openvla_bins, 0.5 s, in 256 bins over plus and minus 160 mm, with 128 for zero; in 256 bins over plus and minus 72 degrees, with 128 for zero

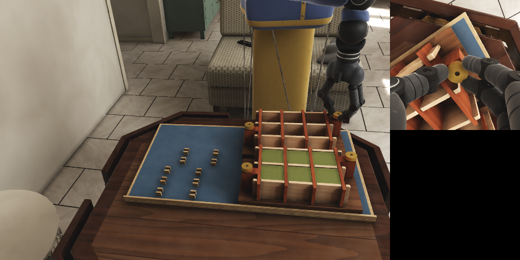R 453 -59 1113, 8 82 56, 69 37 -63, 17, tips 0 -20 175, 15 18 177, -15 20 178. Camera 1493, -8 -82 -57

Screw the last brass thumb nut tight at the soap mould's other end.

129 128 128 132 164 153 31 128 119 131 128 134 130 128 138 131
